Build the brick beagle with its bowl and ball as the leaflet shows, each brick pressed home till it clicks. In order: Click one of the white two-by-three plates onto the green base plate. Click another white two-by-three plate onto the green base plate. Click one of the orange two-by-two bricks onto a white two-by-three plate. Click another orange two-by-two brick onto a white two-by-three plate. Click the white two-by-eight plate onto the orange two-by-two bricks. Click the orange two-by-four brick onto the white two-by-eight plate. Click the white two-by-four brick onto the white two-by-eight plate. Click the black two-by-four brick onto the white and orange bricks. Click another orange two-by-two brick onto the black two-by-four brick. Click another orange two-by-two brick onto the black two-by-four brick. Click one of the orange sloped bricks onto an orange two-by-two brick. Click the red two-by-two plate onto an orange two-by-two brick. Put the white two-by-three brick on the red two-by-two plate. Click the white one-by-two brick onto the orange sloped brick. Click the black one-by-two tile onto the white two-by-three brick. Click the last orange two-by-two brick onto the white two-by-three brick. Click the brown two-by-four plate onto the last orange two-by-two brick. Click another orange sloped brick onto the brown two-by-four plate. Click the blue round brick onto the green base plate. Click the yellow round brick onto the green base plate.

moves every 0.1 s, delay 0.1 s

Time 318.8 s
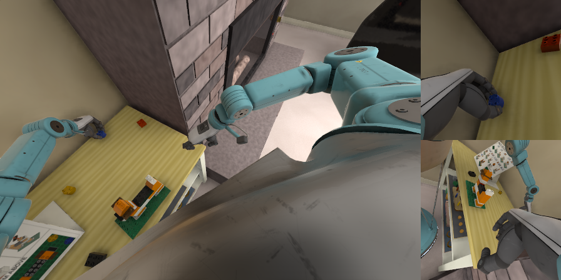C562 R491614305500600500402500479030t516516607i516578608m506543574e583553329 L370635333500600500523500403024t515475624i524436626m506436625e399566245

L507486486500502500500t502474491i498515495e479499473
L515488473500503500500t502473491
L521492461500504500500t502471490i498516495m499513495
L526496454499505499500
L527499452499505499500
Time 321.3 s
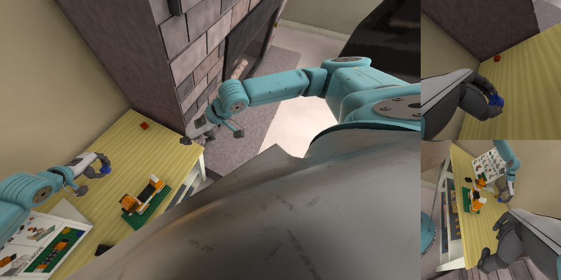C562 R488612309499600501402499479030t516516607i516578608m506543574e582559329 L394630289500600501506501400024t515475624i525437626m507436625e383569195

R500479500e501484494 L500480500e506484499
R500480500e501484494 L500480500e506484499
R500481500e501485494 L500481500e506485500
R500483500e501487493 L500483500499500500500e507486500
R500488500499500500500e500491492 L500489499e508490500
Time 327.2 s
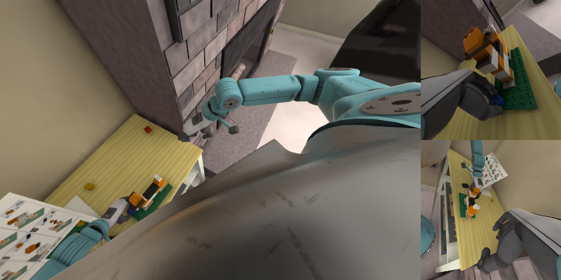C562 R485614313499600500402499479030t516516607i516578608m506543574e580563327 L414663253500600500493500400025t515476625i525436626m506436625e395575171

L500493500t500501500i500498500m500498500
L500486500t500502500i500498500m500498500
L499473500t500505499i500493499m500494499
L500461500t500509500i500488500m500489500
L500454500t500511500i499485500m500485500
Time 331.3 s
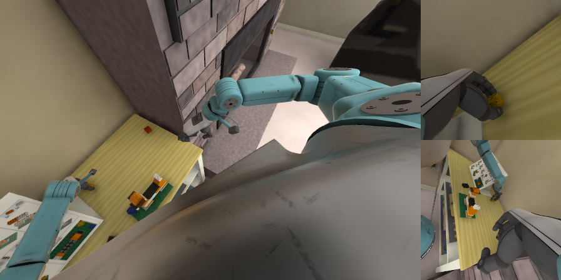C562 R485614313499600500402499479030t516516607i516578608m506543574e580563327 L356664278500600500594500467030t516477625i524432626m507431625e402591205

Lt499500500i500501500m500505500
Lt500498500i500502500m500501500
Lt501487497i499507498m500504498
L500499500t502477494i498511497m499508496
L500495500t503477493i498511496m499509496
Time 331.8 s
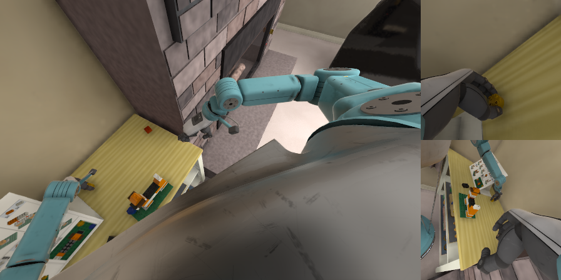C562 R485614313499600500402499479030t516516607i516578608m506543574e580563327 L356664278500600500594500467025t515476625i524435626m507435625e402591205

L502489499i498512496m499510496
L511484494
L522483489t502479494
L536485482t502478493i498514496m500510496
L547489477t503475492i498515495m500512495
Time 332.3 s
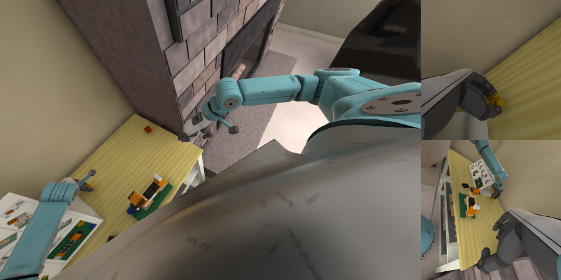C562 R485614313499600500402499479030t516516607i516578608m506543574e580563327 L363657275500600500594500467024t515474624i524435626m506436625e402590198

L553492475t503472491i498516495m500513495e512502468
L555493474t503471490i498517495e513501470
L555494474e515502473
L555495474e518503475
L555495474e520503477
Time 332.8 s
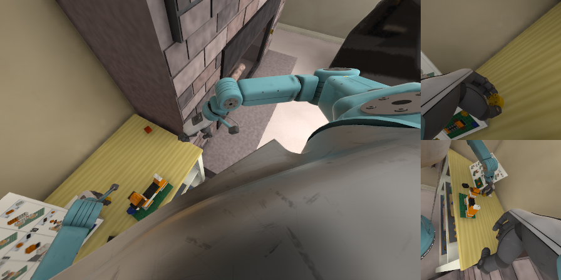C562 R486614313499600500402499479030t516516607i516578608m506543574e580563327 L391653261500600500594500467023t514474624i525436626m506436625e408591182

L555495474e522503479
L553498475e524504481
L551502476e525504484
L543508480t505471489i496516494e522503487
L533512484t505477493i497512496m499510496e519503491
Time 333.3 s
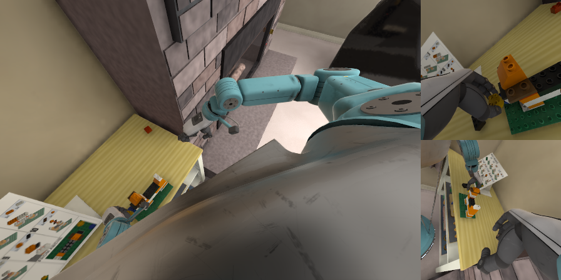C562 R485614313499600500402499479030t516516607i516578608m506543574e580564327 L420652248500600500594500467023t514474624i525436626m506436625e420593170

L519515491t505479494e512502496
L507515497
L501511499
L500506500
hold
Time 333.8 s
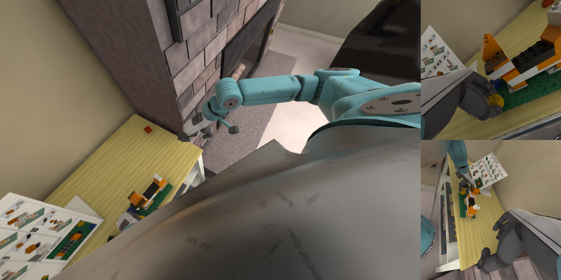C562 R485615313499600500402499479030t516516607i516578608m506543574e580563327 L427659244500600500594500467024t516475624i524436626m506436625e426594168

hold
Lt502478494m500508497
hold
hold
L501504501500498500500
L502508501500497500500
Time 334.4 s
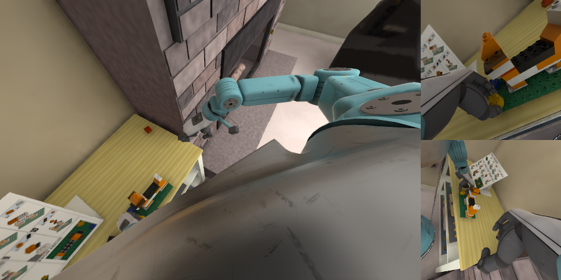C562 R485615313499600500402499479030t516516607i516578608m506543574e580564327 L427659244500600500594500467024t515475625i524436626m506436625e426594168

L501507500
L499504500500499500500
L498503500
L498503499
L500502499500499500500
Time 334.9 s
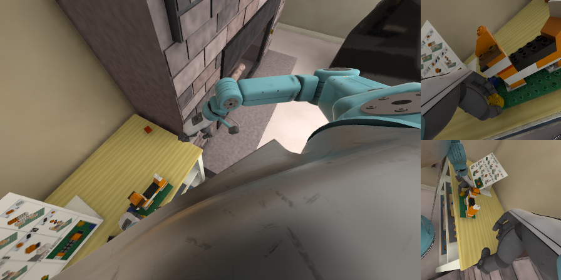C562 R485615313499600500402499479030t516516607i516578608m506543574e580564327 L427662245500600500595500470024t515475625i524436626m506436625e428595169

L501501499t503477493i497513495m500509496
L501501500500501500500t503475492i497514495m500510496
L500502501500502500500t503474492i497515495
L500504500t503473491m500511496
L500508500500500500500t503470489i498517494m500512495
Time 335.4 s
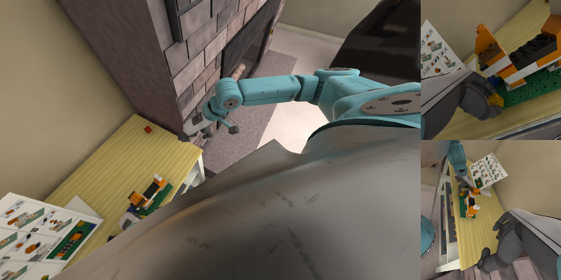C562 R485615313499600500402499479030t516516607i516578608m506543574e580564327 L427662245500600500595500470024t515475624i524436626m506436625e428595169

L500510500
L501509500
L501509500t503470490i497515495m499513495
hold
L501505500
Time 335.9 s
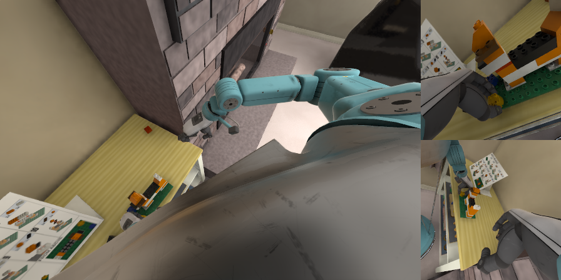C562 R485615313499600500402499479030t516516607i516578608m506543574e580564327 L426664245500600501595501470023t515475624i524436625m506437625e428595170

L500501499
L500501499
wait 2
L500501500t501485496i499508498m500506498
L500500500t500501500i500501500m500501500
L500499500i500499500m500499500
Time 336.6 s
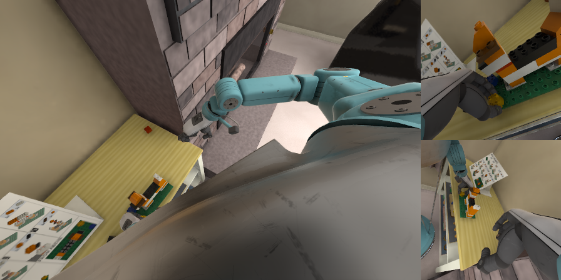C562 R485614313499600500402499479030t516516607i516578608m506543574e580563327 L427663244500600500595500470024t515475624i524436626m506436625e428595169

L501498500t500501500i500498500m500498500
L501494500t500501500i500498500m500498500
L500489500t500502500i500497500m500497500
L499479500t500507500i500491500m500491500e494497498
L500469501t500511500i500487500m500486500e493497498
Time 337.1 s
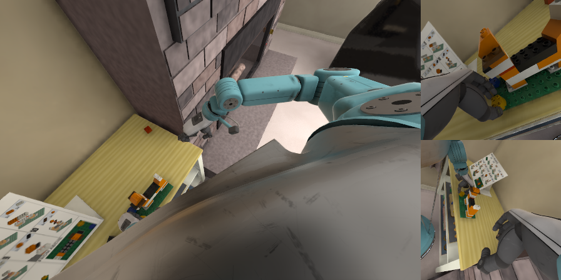C562 R485614313499600500402499479030t516516607i516578608m506543574e580563327 L427659244500600500595500470031t515478625i524432626m506433625e428595169

L500460501t500514500i500483500m500483500e494497498
L500456500t500510500e496498499
L500459499e497499501
L499465500e498500503
L499474500e499501504
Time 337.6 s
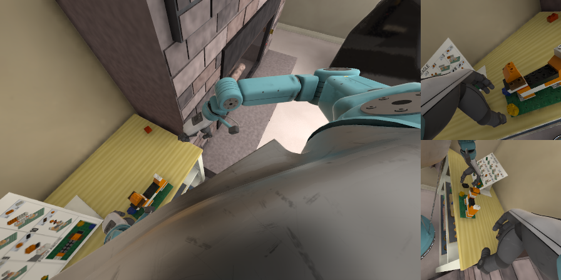C562 R486614313499600500402499479030t516516607i516578608m506543574e580563327 L427638244500600500595500470063t515493625i524414626m506415625e425593167

L500483500e500502504
L500491500e500502503
L500495500e500501502
Le500500501
hold
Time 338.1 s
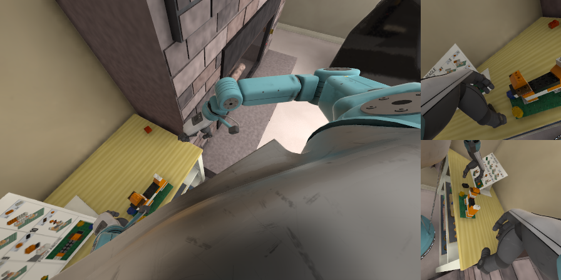C562 R486614313499600500402499479030t516516607i516578608m506543574e580563327 L427631244500600500595500470064t515493625i524414626m506414625e425594169

hold
hold
hold
hold
hold
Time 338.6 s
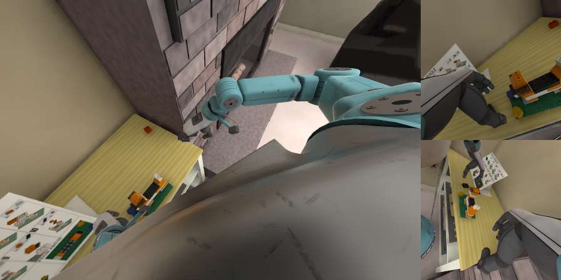C562 R486614313499600500402499479030t516516607i516578608m506543574e580563327 L427631244500600500595500470064t515493625i524414626m506414625e425594169

hold
hold
hold
hold
hold
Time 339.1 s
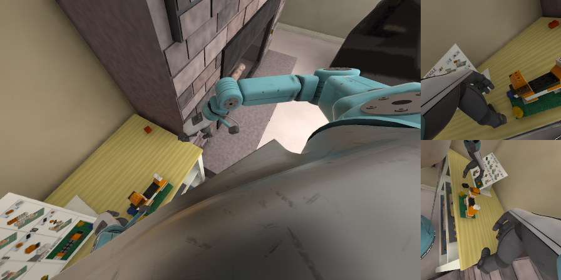C562 R486614313499600500402499479030t516516607i516578608m506543574e580563327 L427631244500600500595500470064t515493625i524414626m506414625e425594169

done
